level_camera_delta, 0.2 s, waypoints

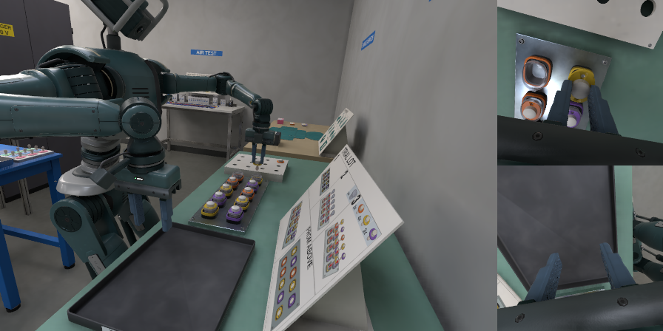R -170 283 467, 3 99 11, -97 0 24, 50. L 59 307 1014, -1 100 1, 98 1 -22, 22. Base. Camera 414, 2 31 95, 100 -7 0

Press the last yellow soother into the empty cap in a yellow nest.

R500500500 L500511479499501499490 B500500500
